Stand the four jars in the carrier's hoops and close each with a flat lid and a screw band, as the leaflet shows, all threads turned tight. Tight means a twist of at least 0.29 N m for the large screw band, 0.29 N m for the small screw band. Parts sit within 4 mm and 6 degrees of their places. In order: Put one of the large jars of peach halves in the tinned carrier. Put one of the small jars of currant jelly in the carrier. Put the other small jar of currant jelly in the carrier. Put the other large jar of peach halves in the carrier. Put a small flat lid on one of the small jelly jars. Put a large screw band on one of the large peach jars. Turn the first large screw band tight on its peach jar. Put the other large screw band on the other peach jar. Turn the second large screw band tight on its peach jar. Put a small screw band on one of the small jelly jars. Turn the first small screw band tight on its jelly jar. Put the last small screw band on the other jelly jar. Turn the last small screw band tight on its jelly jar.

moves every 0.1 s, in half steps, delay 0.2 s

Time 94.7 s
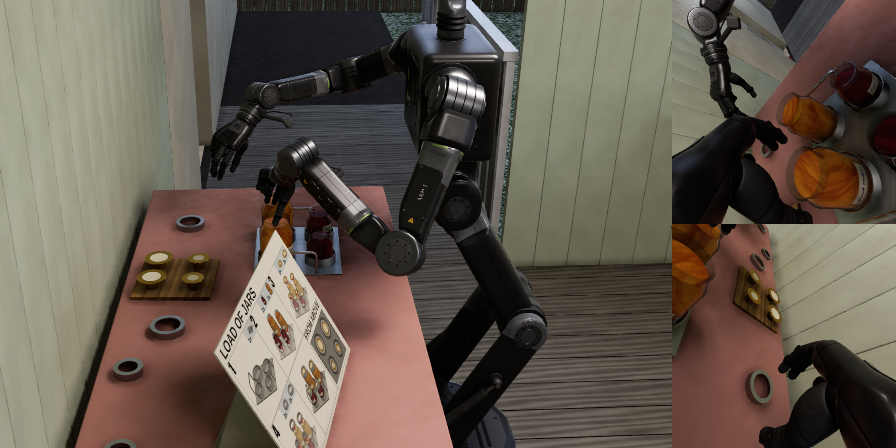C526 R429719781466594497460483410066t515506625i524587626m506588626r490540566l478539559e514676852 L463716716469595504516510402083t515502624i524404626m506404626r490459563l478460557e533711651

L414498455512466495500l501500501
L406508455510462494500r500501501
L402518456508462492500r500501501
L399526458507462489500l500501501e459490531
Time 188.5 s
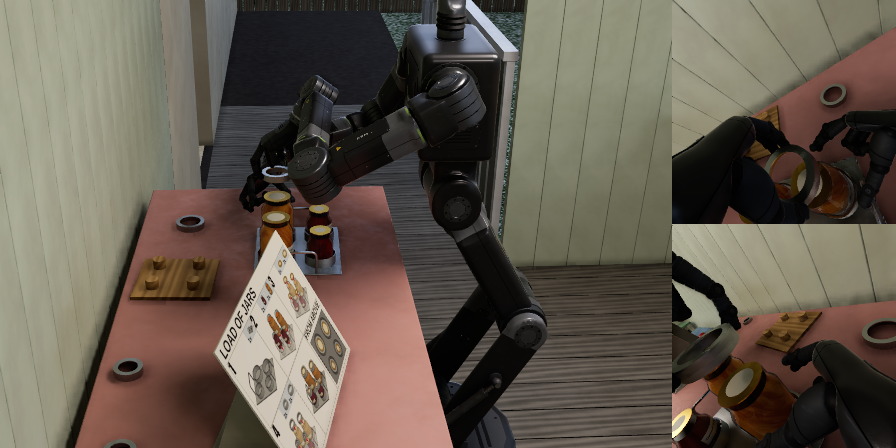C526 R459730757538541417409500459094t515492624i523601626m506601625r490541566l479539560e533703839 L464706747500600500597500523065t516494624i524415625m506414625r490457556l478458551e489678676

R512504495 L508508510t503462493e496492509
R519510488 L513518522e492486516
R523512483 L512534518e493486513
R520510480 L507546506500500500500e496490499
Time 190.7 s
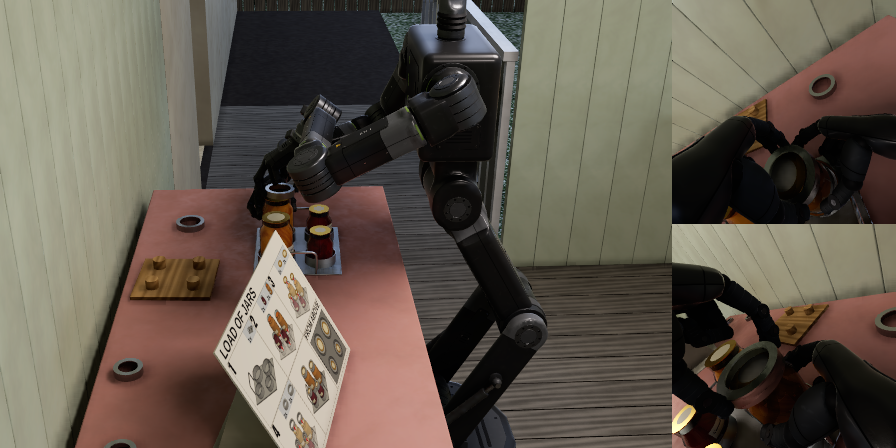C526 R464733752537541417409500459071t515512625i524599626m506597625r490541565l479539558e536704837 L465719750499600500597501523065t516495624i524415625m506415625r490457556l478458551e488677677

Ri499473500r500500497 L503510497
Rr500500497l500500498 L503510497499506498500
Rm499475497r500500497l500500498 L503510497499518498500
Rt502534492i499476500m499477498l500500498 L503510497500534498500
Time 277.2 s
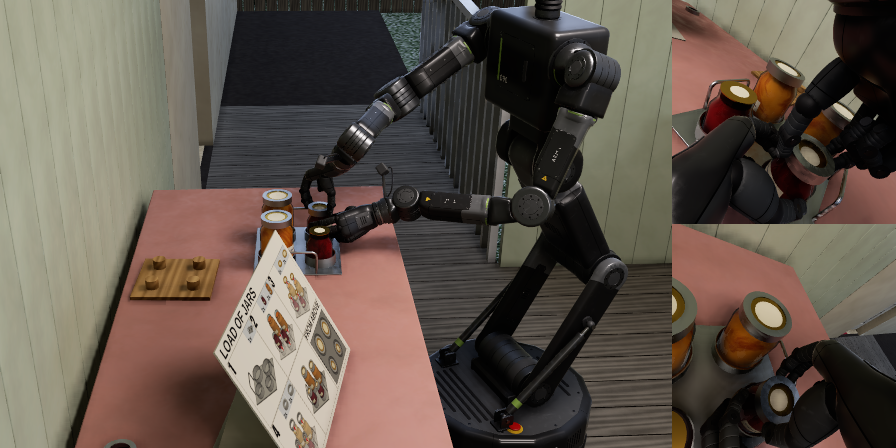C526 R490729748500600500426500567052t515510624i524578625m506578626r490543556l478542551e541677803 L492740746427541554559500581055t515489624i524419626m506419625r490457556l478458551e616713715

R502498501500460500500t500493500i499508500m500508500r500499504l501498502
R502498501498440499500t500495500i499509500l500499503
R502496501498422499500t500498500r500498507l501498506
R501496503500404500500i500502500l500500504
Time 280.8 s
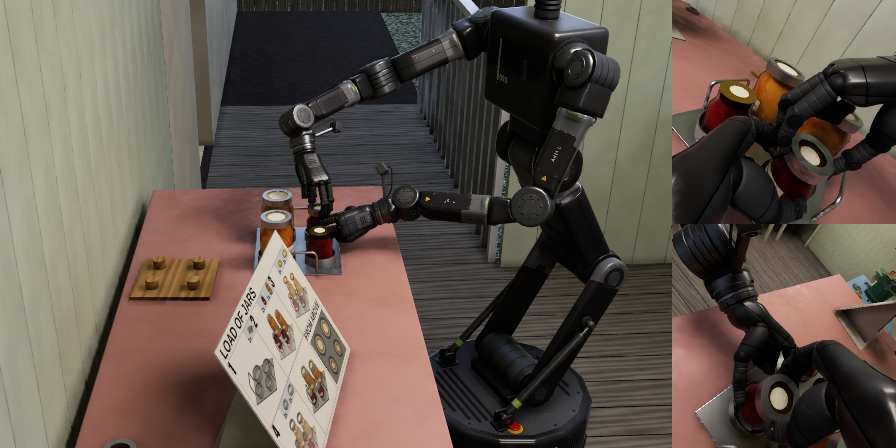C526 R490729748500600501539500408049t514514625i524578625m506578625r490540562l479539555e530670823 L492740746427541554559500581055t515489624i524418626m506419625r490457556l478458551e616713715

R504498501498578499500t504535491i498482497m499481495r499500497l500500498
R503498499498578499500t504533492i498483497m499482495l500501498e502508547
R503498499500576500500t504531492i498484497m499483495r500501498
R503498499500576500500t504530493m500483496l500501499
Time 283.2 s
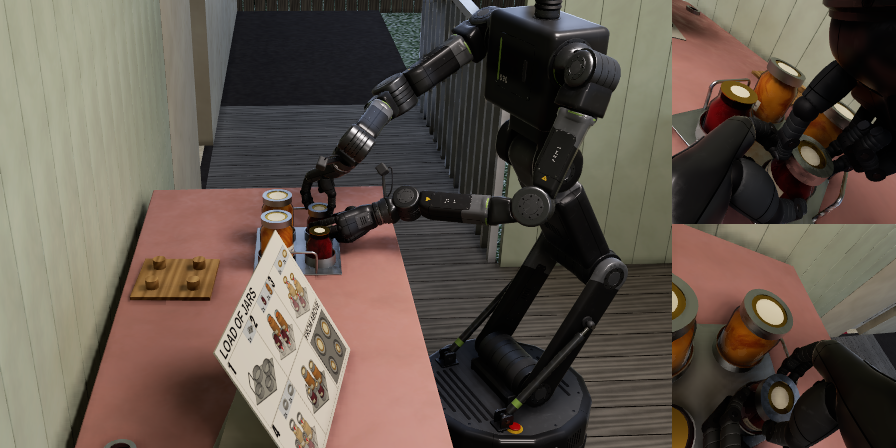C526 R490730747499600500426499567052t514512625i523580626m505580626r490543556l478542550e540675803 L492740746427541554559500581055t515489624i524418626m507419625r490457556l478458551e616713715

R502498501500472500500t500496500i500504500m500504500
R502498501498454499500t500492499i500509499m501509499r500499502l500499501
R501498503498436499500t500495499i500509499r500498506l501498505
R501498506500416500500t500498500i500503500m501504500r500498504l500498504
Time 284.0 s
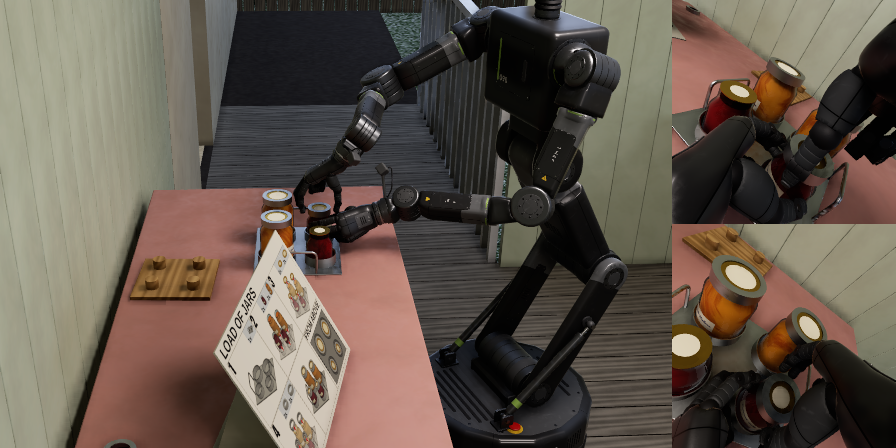C526 R490730748500600500400500496067t514506624i523588625m506588625r490540562l479539556e533676824 L492740746427541554559500581055t515489624i524418626m507419625r490457556l478458551e616713715

R502494501498398499500r500500501
R499494502498406499500
R499496502498416499500
R497496501497424501500
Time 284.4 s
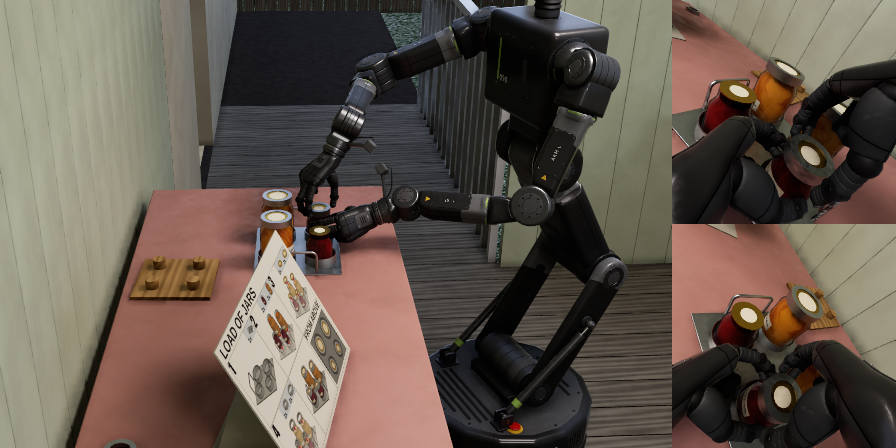C526 R491730748500600501435501424066t514506624i523587625m506587625r490540566l478539559e529670841 L492740746427541554559500581055t516489625i524418626m507419625r490457556l478458551e616713716

R498496499497428501500
R498496499500428500500
R501496498500426500500
R503496499500424500500
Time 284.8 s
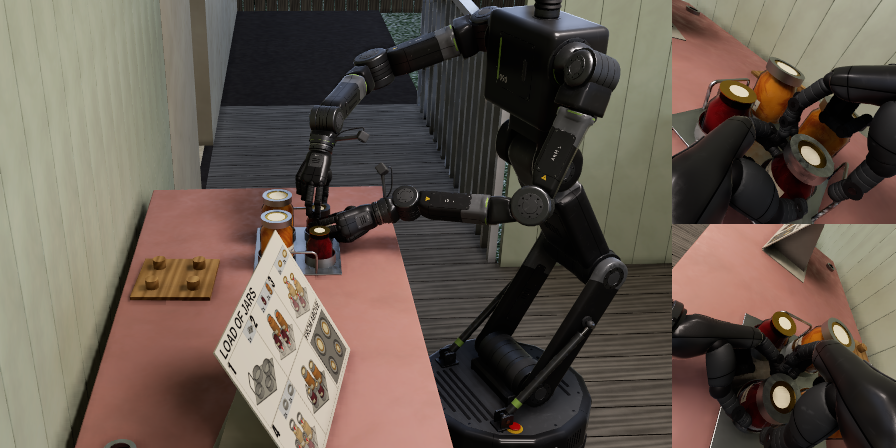C526 R490730748500600501476501403066t514506624i523587625m506587625r490540566l478539559e528668841 L492740746427541554559500581055t516489625i524418626m507419625r490457556l478458551e616713716

R503498499500422500500
R503496499500420500500
R504496498498442499500
R504496498497472501500
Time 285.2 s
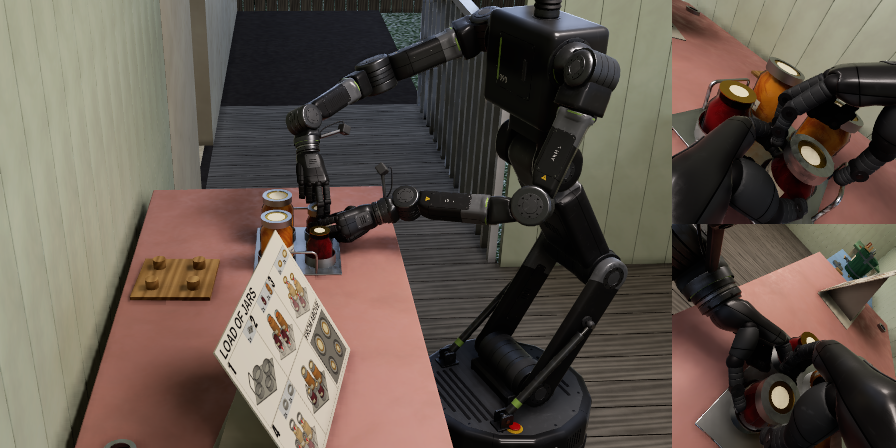C526 R490730748500600501529501404066t514506624i523587625m506587625r490540566l478539559e529669830 L492740746426541554559500581055t516489625i524418626m507419625r490457556l478458551e616713716

R503498502
R502498504502500501500
hold
hold
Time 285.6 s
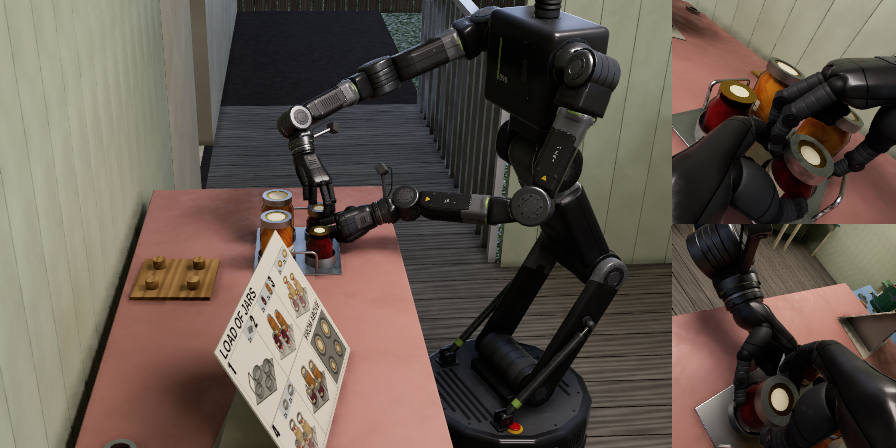C526 R490730748500600499547499412066t514506624i523587625m506587625r490540566l478539559e530667820 L492740746427541554559500581055t516489625i524418626m507420625r490457556l478458551e616713716

Rt501504500i500495500m500496500
R502496501500502500500t501510500i500490500m500491500
Rt500512500i500487500m500488500
R502498501500504500500t500511500i500495500m500490500
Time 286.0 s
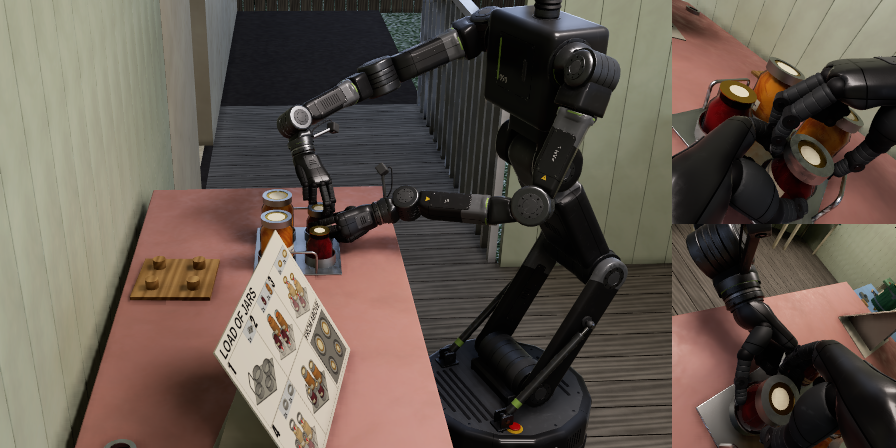C526 R490730748500600500547500412062t515508624i523584625m506585625r490540566l478539559e530667819 L492740746427541554559500581055t516489625i524418626m507420625r490457556l478458551e616713716

Rt500501500i500499500m501500500
R503498502500504500500t501517498i499493499m500494498r500500499l500500499
Rt503532493i499485498m500486496r500500497l501500497
R503498499500504500500t504543487i498479496m499480494
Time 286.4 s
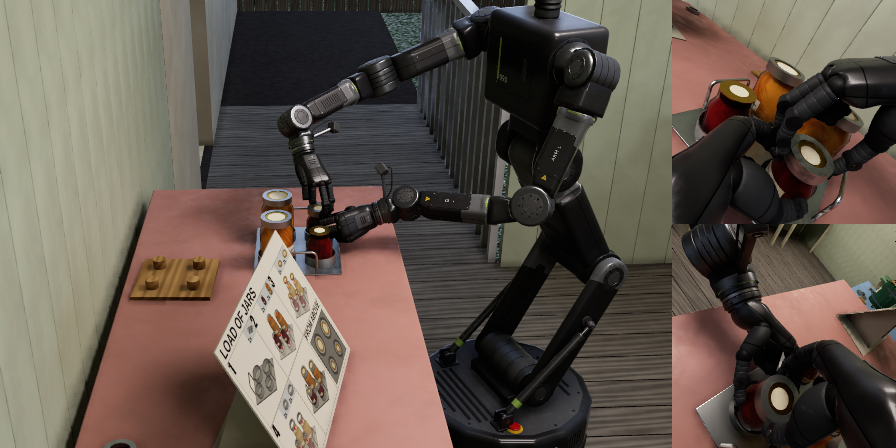C526 R490730748500600500545500411052t515512625i524579625m506579626r490540566l478539559e530667820 L492740746427541554559500581055t516489625i524418626m507420625r490457556l478458551e616713716

R503498499499514502500r500500497
R503498499499530502500t505543486i498476495m499478493r500500497l501500498
R502498501500550500500l500500498e491506564
R502500501500568500500t505542486r500500497l500500498
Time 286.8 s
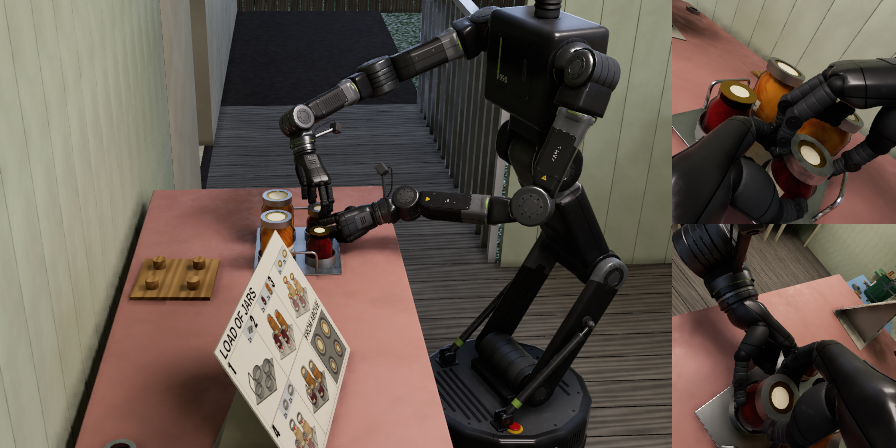C526 R490730748500600500538500408049t514515624i524578625m506578625r490540562l479539556e530668823 L492740746427541554559500581055t516489625i524418626m507420625r490457556l478458551e616713715

R502500501500576500500t505540488i497478495m500480494l500500498
R504500501500578500500t505537490i497480496m500481495r500501497l500501498
R504500501500576500500t505534491i497481496m500483495l500501498e503506535
R503500499500576500500t504532492i498482497m500484496r500501498e510522521
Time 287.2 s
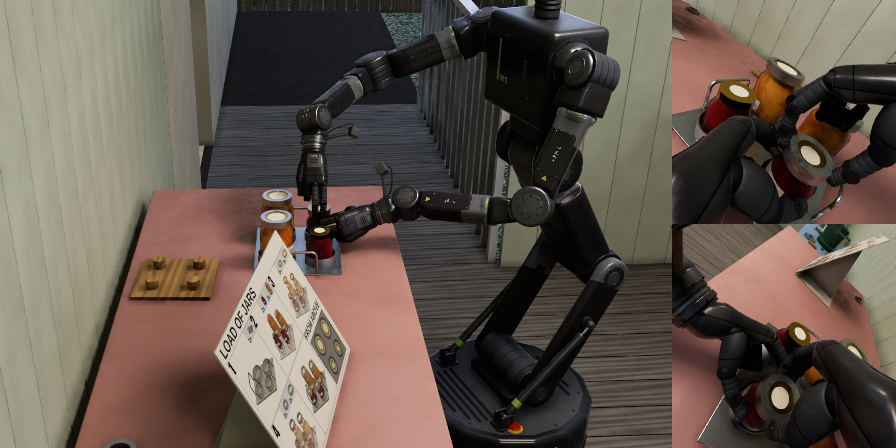C526 R490730748500600500492500400048t514514625i524578625m506578625r490540559l479540553e528669836 L492740746427541554559500581055t516489625i524418626m507420625r490457556l478458551e616713715

R503500499500578500500t504530493i498483497r500501498l500501499
R503500499500582500500m500485496l500501499
R503500499500592500500t504529493r499501499
R503500499500602500500t504530493r499502499
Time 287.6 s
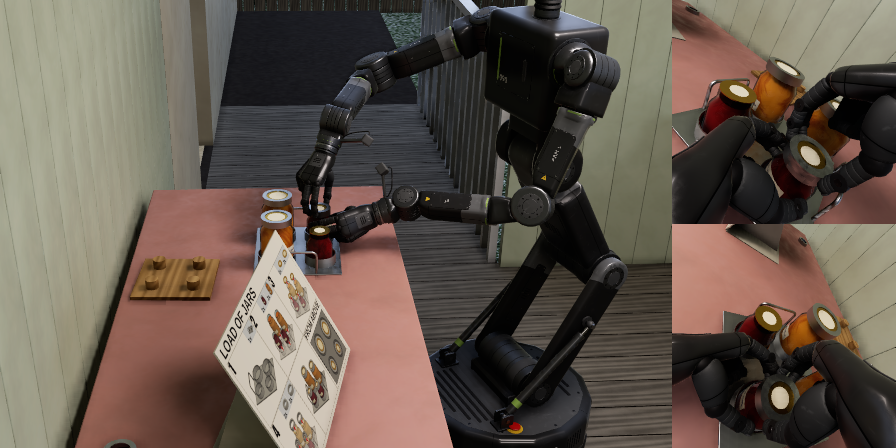C526 R490730748500600500436500423049t515514624i523578625m506578625r490541556l478541551e530672841 L492740746427541554559500581055t516489624i524419626m507420625r490457556l478458551e616713715

R503502499500610500500t504532492i499482497m500484496e515526431
R503502499503612499500t504535491i498480496m500482495
R503502499503614499500t504536490
R503502499503614499500
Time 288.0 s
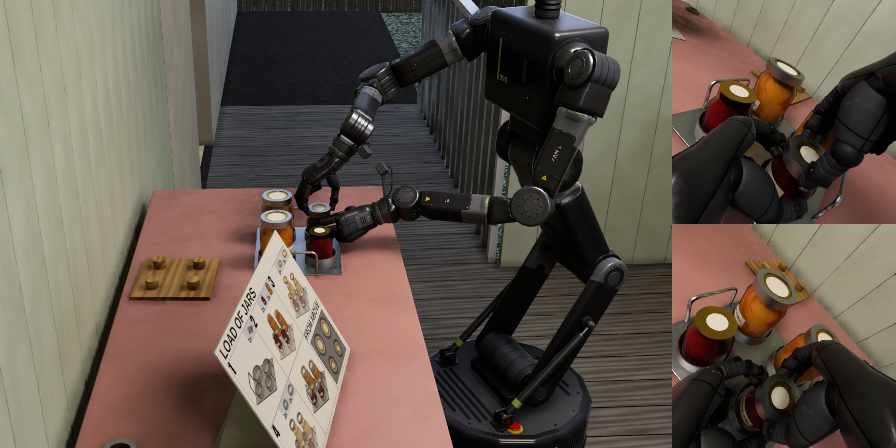C526 R490730748500600499403499477049t515514624i524578625m506578625r490543556l478542551e532676834 L492740746427541554559500581055t516489624i524418626m507420625r490457556l478458551e616713715

R503502499501614498500e534492376
R506502499501602498500e529470385
R506502502503566499500t510536491i498482497m499482495
hold
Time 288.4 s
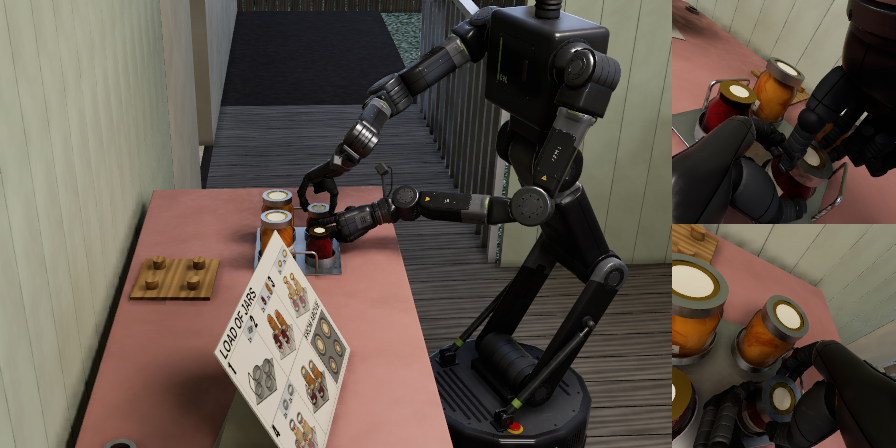C526 R490730747499600499419500558049t509514624i524577625m507579625r490543556l478541551e539676807 L492740746427541554559500580055t515489624i524418626m507419625r490457556l478458551e616713715

Rt514533492i497484497
R506500506501504496500t514532493i497485497
R507502504t515531493i497486497m498482495
Rt513529494i497487498m498484496 Lt506463492i497520497m498519495
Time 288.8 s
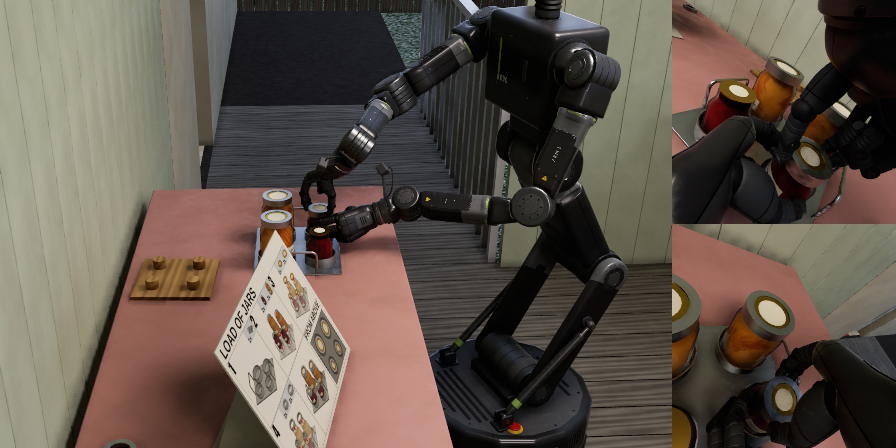C526 R490730747498600500426499567048t510515624i525576625m507579625r490543556l478541551e540675804 L493740746427541555560500580055t514489624i525419626m507419626r490457556l478458551e616713715

Rt506514498i499494499m499492498 Lt503482498i499509499m499509498
R507500504t498500500i501500500m501500500e496490495 Lt500501500i500499500m501500500
R507500504501506496500t498499500i500501500m501501500e496488495 Lm501499500
Rt498498500i499501500m500501500e497488493 Lt500501500i500498500m501498500
R506498502501506498500t499498500i499502500m500501500 L503498499t500501500i500497500m500498500
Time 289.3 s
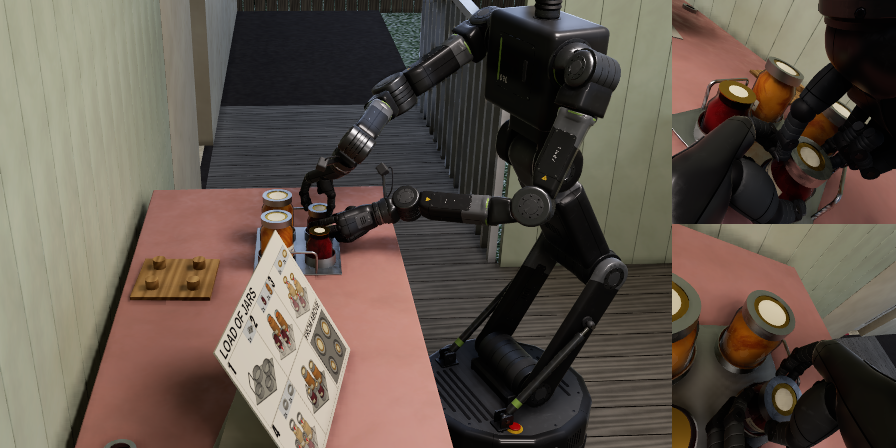C526 R490730747499600500426499567050t512514624i525577625m507581625r490543556l478541551e539674803 L492740746427541555560500580057t514491624i525418626m507419626r490457556l478458551e616713715

Rt500497500i500502500m500503500e497488493 Lt500502500i500496500m500497500
R503486502t502493500i500508500m499508500r500499502l501498502 L512494493t501507500i500492500m500492500r500501502l500501501
R502466504t503494500i499510500m499509500r500498506l501498506e484472506 L525488483t502510500i499490500m499489500r500502506l501502505
R498452511498500503500t503496500i499507500m499505500r500499504l500499504e474464521 L542480473t501506500i499493500m499493500r500501504l500502504e536500459
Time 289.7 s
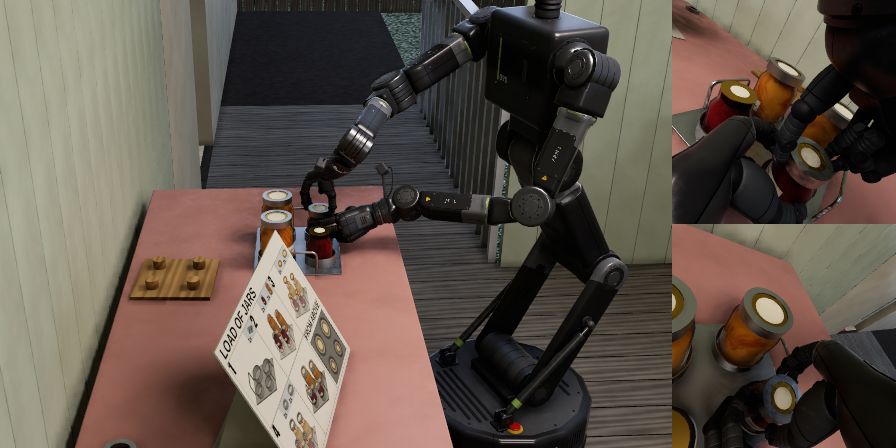C526 R490731747500600500428500569056t511511624i525580626m508583626r490543556l478541551e539672802 L493740746427541554559500581063t514494624i525415626m507416626r490457556l478458551e616713715

R493452524496496507500t502499500i499501500m499499500r501497504l500499503e469472544 L555476464t501501500i499499500r500503504l501501506e548498450
R485462548494488513500m500497500r500498504l500500502e464488577 L567478460498498503500t500498500m500500499r500502504e562500450
R474468569492482519500t501501500 L581476460495494504500l501501504
R467480586493476522500r500500502l501500502 L589486475488488504500l500500502
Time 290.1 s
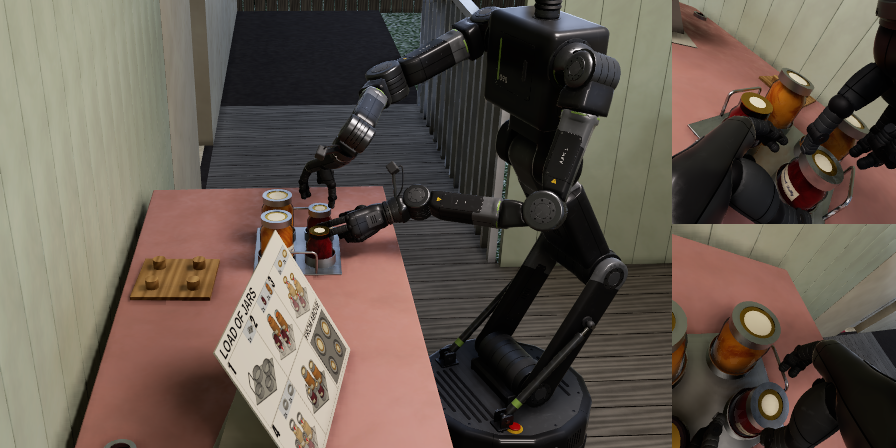C526 R489722750496600498427498568068t514505624i524588626m506589626r490540562l478539556e532666812 L502736739426541554559500581079t515501624i524407626m507407626r490460562l478460557e627713705

R464488591496472521500r500501502 L589496492481484504500t500499500r500499502l500500501
R461494594498470521500l500500502 L580506510476480503500e574522544
R458500597501468520500 L563510520473476501500e552522559
R456506598506466516500l500500501 L546510525472474498500e529520565
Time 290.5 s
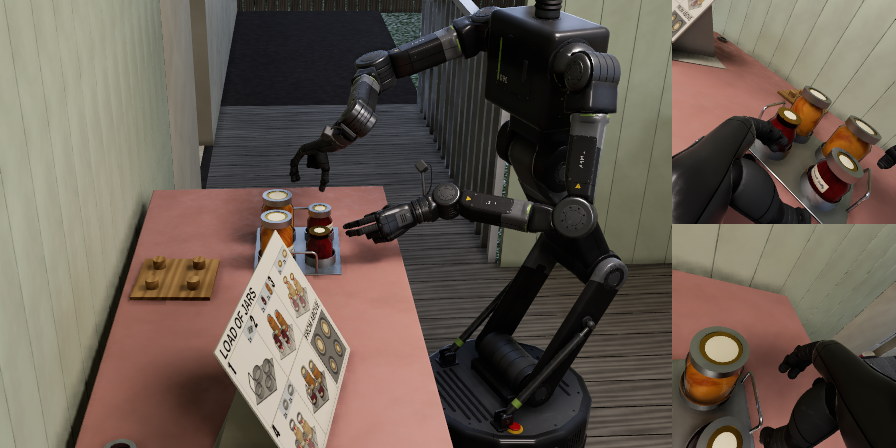C526 R482719765483598493418490556067t515506624i524588626m507588626r490539565l479539558e528666831 L517735734422544545553508585077t515500624i524407626m507407625r490461565l479461559e640715705

R456510598508466513500 L532506524473474494500
R458510597509466508500 L523496515474478488500
R461512599512466503500 L519488503476480482500
R462510597514466497500 L516478487478482476500
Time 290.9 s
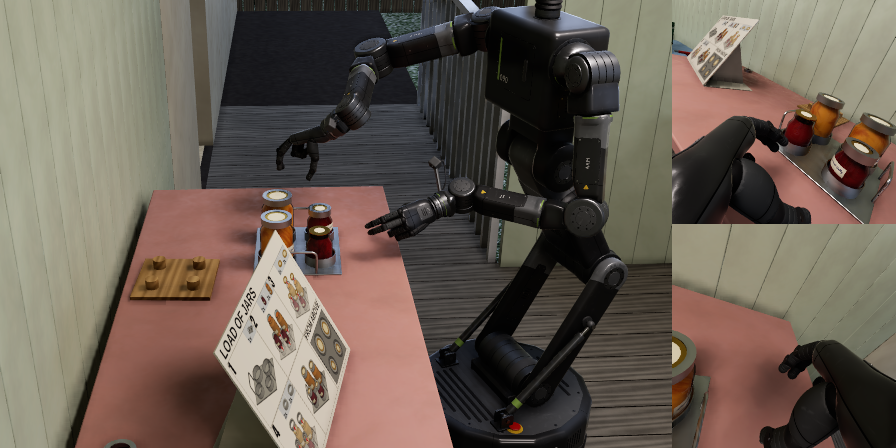C526 R473720785474596491409479535067t515506624i524588626m507588626r490540566l478539560e529664855 L527737737417551522538524589077t515499624i524407626m507407625r490460566l479461560e648719716

R465508597516468491500 L513468470481486471500e474500502
R466504595513470487500 L508458452483492467500e467496478
R470500593512472482500 L507452440484496466500e464492467
R474494583510476478500 L506450430487500465500e466490461
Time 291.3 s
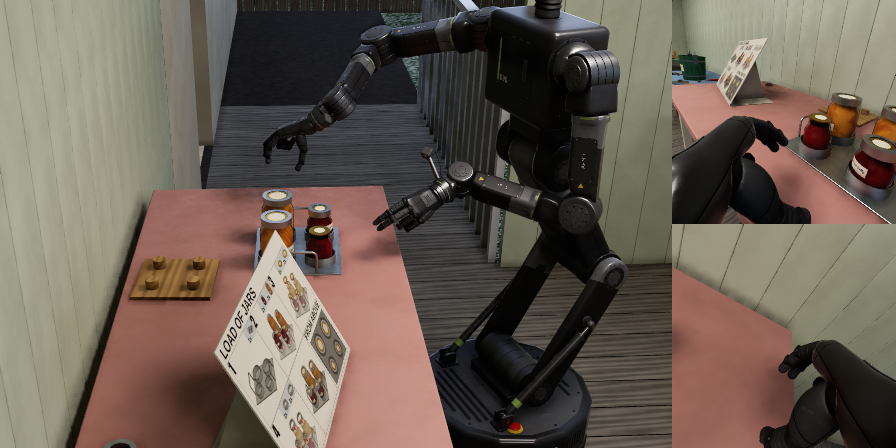C526 R464723808479598495402479507067t515506624i524588626m507588626r490540566l478539560e535658877 L531732733427568501532533589077t515499624i524407626m507407625r490460566l479461560e644720720

R477490574508480477500 L505446420488504463500e462484449
R485488555506486480500 L505448410490508465500e463478437
R489488538503492485500 L505450402490512467500e468470426
R496490521501496491500 L504454400489516469500e475464419
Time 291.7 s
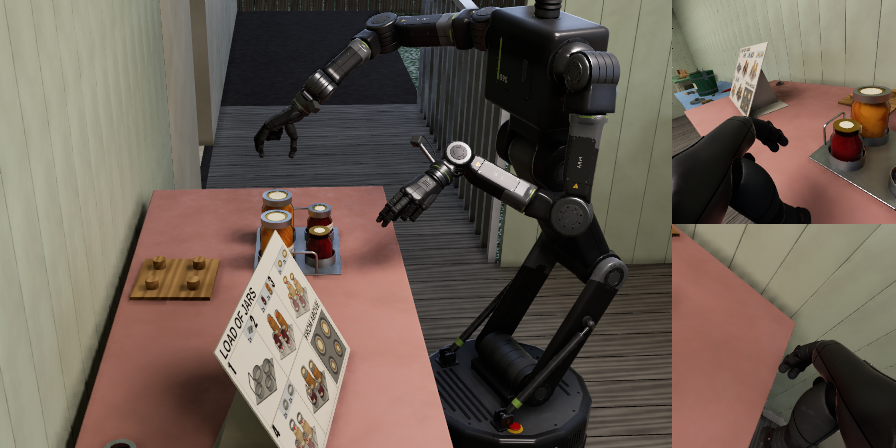C526 R460723823493600499401492492066t515506624i524588626m507588626r490540566l478539560e538653883 L533724720444583495539532586077t515499624i524407626m507407625r490460566l479461560e638718713

L502458396490520472500e481458416
L500470395488522475500e496454416
L498482391486524478500e509450417
L496498401483524486500e522454431
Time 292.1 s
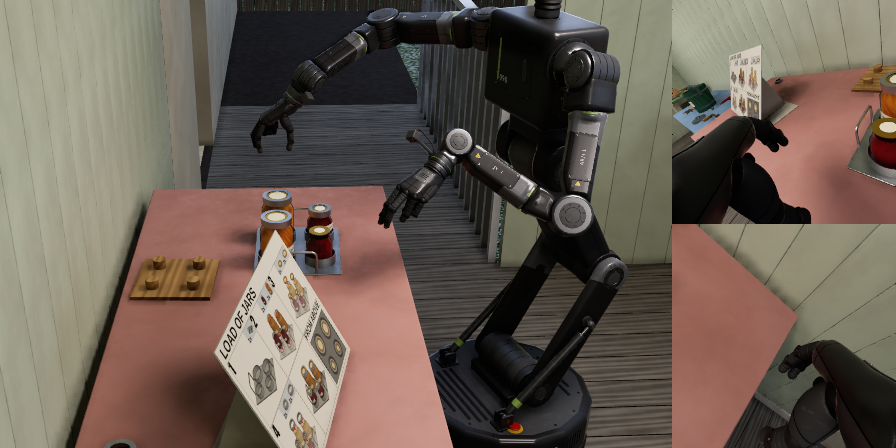C526 R458721829500600500401500488066t515506624i524588626m507588626r490540566l478539560e538650884 L534716700463593493555528579077t515499624i524407626m507407625r490460566l479461560e633711697

L494514415483522493500
L495524439486518500500
L494526462488512504500
L497520483492506504500
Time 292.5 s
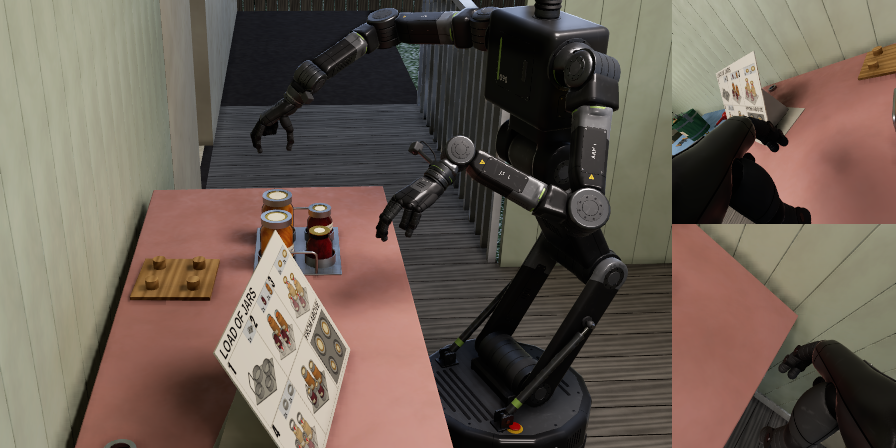C526 R458721829500600500401500488066t515506624i524588626m507588626r490540566l478539560e538650884 L533715680472595488570529565077t515499624i524407626m507407625r490460566l479461560e636702682

L499508494496502502500
hold
hold
hold
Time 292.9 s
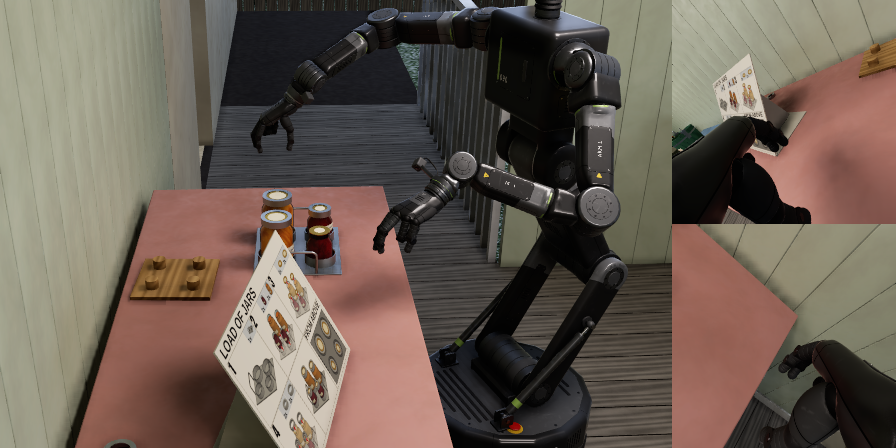C526 R458721829500600500401500488066t515506624i524588626m507588626r490540566l478539560e538650884 L531719674470594484574534559077t515499624i524407626m507407625r490460566l479461560e640701680

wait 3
R504496498
L503498499
hold
hold
E497500
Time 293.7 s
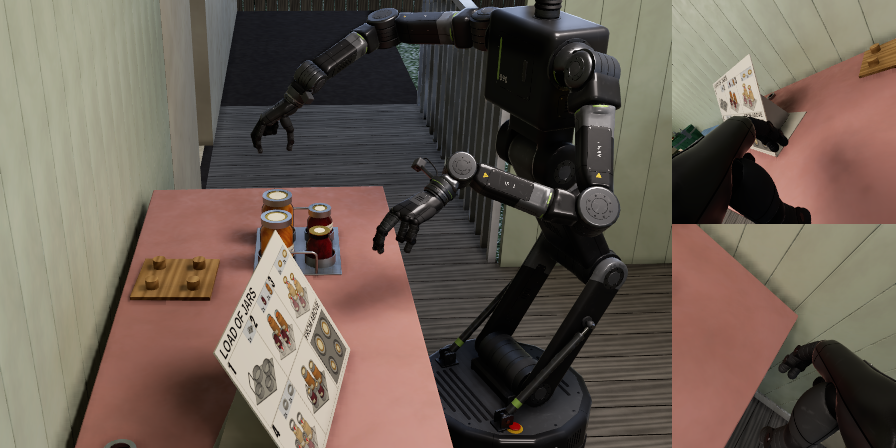C526 R458721828500600500401500488066t515506624i524588626m507588626r490540566l478539560e538650884 L531719674470594484574534559077t515499624i524407626m507407625r490460566l479461560e640701680

E479497
E450491
E421486
E407483
E413484
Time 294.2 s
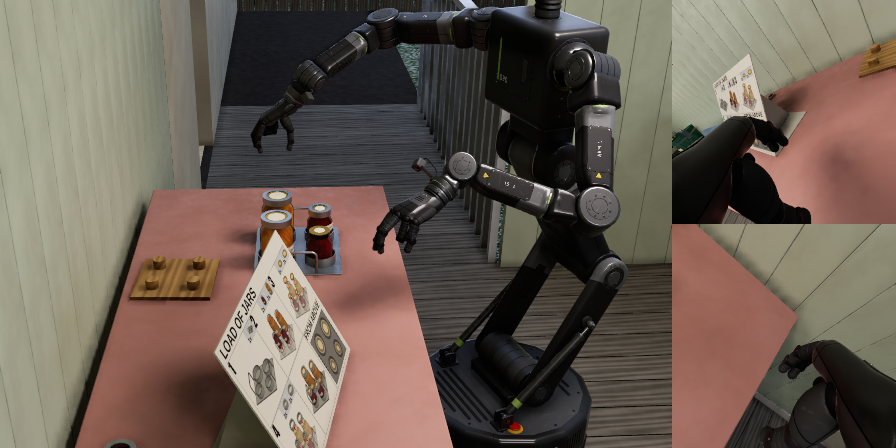C526 R458721828500600500401500488066t515506624i524588626m507588626r490540566l478539560e538650884 L531719674470594484574534559077t515499624i524407626m507407625r490460566l479461560e640701680

E440489
hold
hold
hold
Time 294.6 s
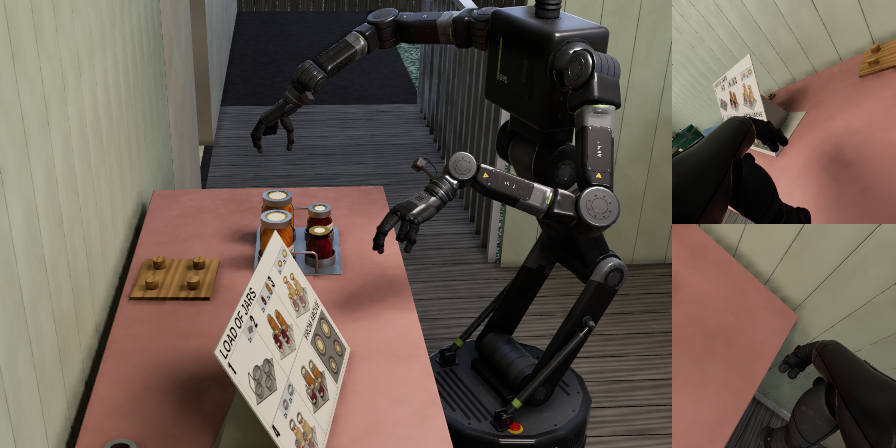C526 R458721829500600500401500488066t515506624i524588626m507588626r490540566l478539560e538650884 L531719674470594484574534559077t515499624i524407626m507407625r490460566l479461560e640701680

hold
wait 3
B502501501
B506504503
B511508507
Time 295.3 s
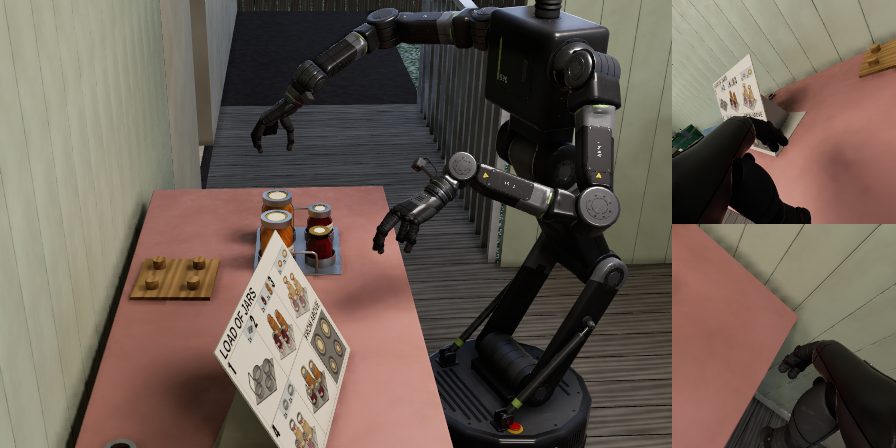C526 R458721829500600500401500488066t515506624i524588626m507588626r490540566l478539560e538650884 L531719674470594484574534559077t515499624i524407626m507407625r490460566l479461560e640701680

B516511510
B521514512
B527518515
B531521518
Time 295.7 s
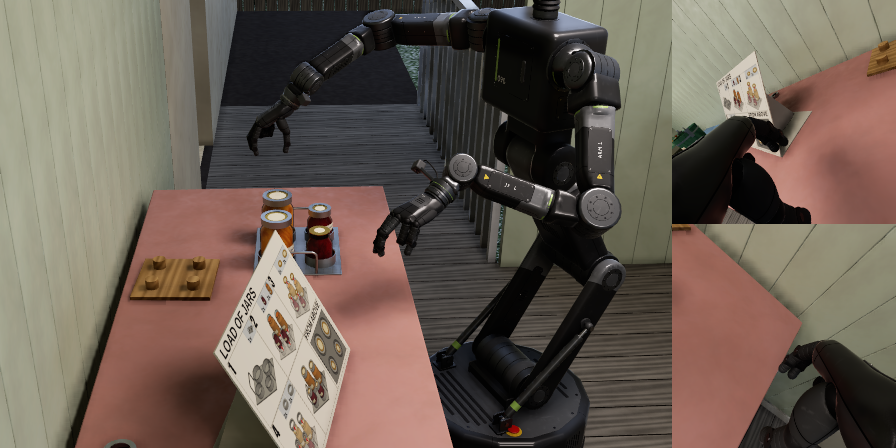C526 R454721819500600500401500485066t515506624i524588626m507588626r490540566l478539560e531650875 L531719667470594483572534560077t515499624i524407626m507407625r490460566l479461560e638701674

B534523521
B538526523
B542529525
B546532527
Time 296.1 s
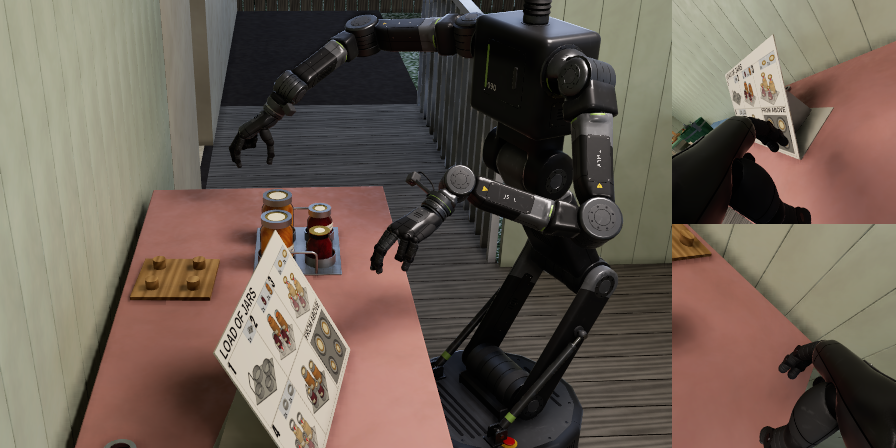C526 R444721798500600500402500481066t515506624i524588626m507588626r490540566l478539560e519650860 L528719650471594481569534564077t515499624i524407626m507407625r490460566l479461560e636701664

R500498498 B549534529
B552536530
B554538532
B556540534
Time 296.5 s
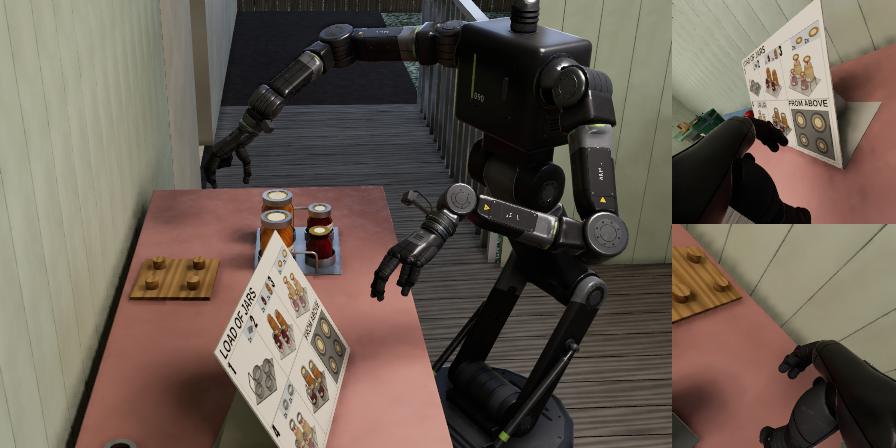C526 R431721763500600500404500473066t515506624i524588626m507588626r490540566l478539560e501650830 L527719622473594479564534569077t515499624i524407626m507407625r490460566l479461560e633701645

B557540534
B559541535
B559542535
B559542535
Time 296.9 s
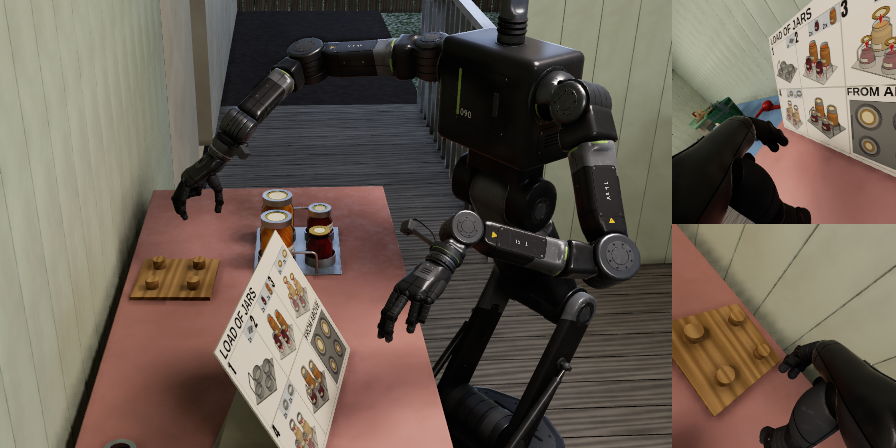C526 R418721718500600500407500463066t515506624i524588626m507588626r490540566l478539560e481650792 L528719587475594477556534575077t515499624i524407626m507407625r490460566l479461560e631701621

B559541535
B559541535
B557541534
B556540534
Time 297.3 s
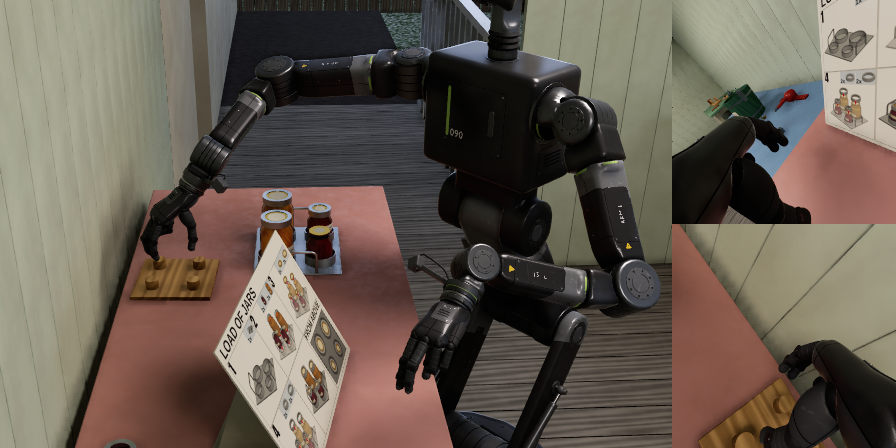C526 R410721669500600500412500453066t515506624i524588626m507588626r490540566l478539560e465650749 L533719551478594474548534581077t515499624i524407626m507407625r490460566l479461560e632701595

B555538533
B552536531
B550535529
B547533528
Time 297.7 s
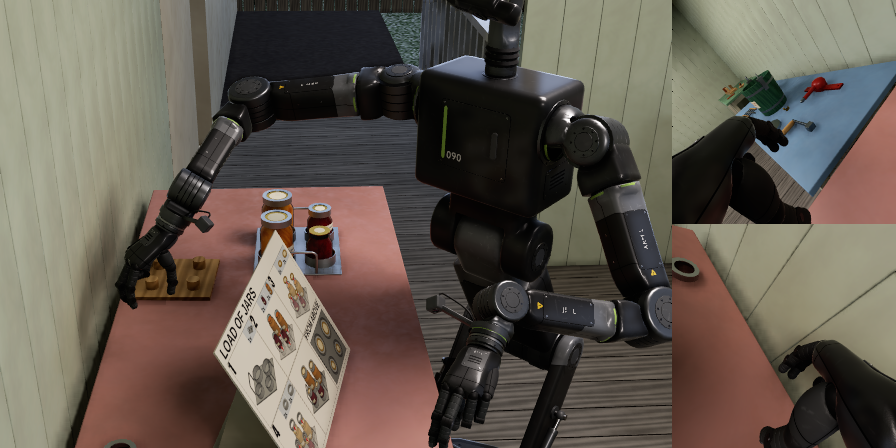C526 R407721615500600500418500443066t515506624i524588626m507588626r490540566l478539560e451650697 L543719512481594472538534586077t515499624i524407626m507407625r490460566l479461560e637701565

B544530526
B539527524
B536525521
L502496504 B532522519
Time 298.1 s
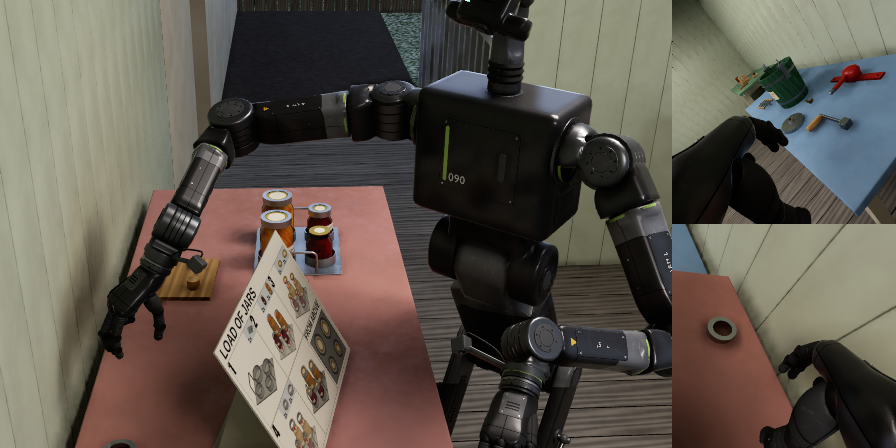C526 R409721581500600500422500437066t515506624i524588626m507588626r490540566l478539560e447650671 L552720488483594471532534589077t515499624i524407626m507407625r490460566l479461560e641701551

B528519516
B523516514
B518512511
B513508508
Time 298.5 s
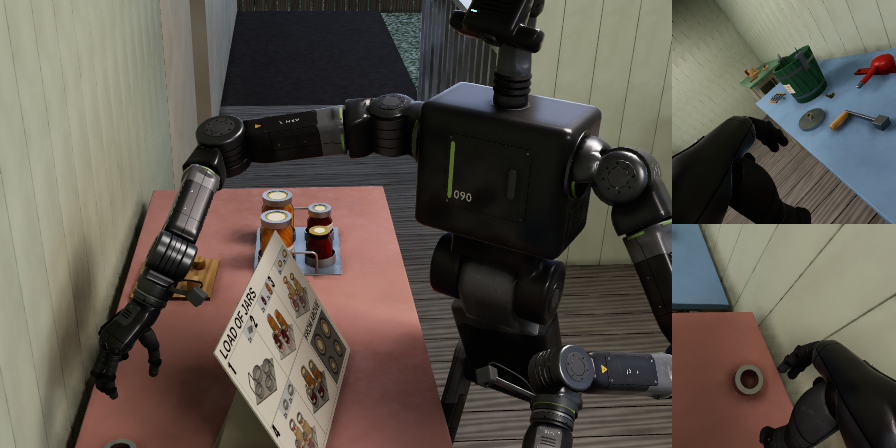C526 R412721552500600500426500432066t515506624i524588626m507588626r490540566l478539560e444650642 L561719468485594469526534591077t515499624i524407626m507407625r490460566l479461560e647701535

B508505504
hold
hold
hold
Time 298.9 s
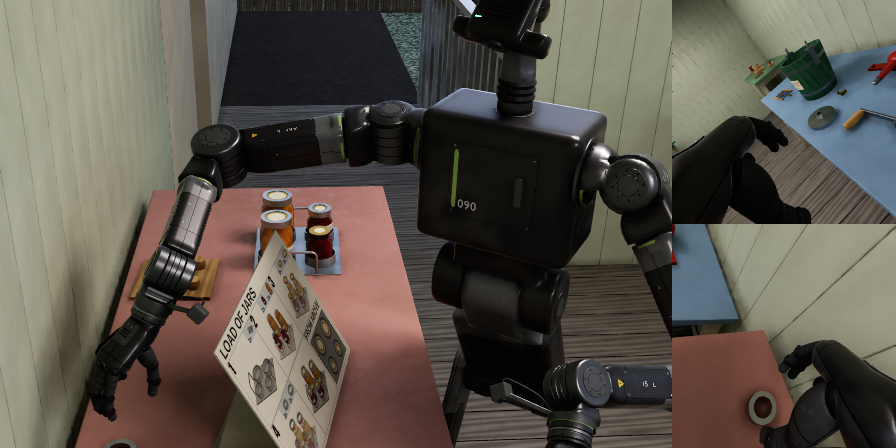C526 R414721542500600500428500431066t515506624i524588626m507588626r490540566l478539560e444650635 L564719462485594469524534591077t515499624i524407626m507407625r490460566l479461560e648701532

hold
hold
hold
hold
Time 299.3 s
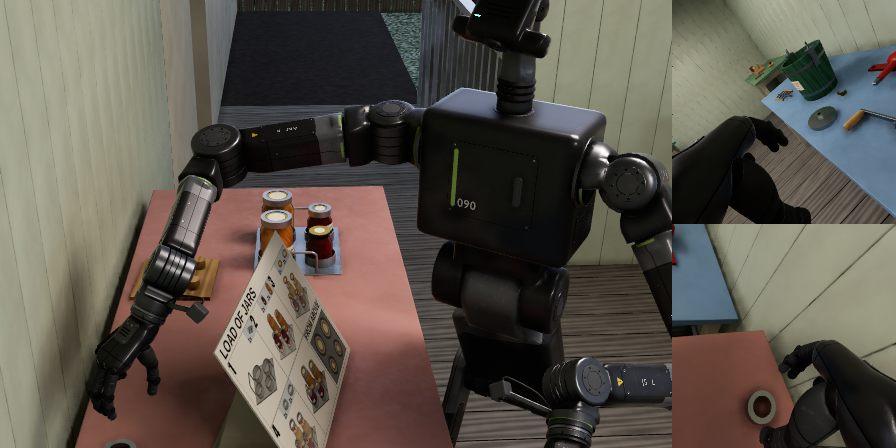C526 R413721543500600500428500431066t515506624i524588626m507588626r490540566l478539560e444650635 L564719463485594469524534591077t515499624i524407626m507407625r490460566l479461560e648701532

hold
hold
R483496506t500497500i500503500m500502500
R465500509500502500500
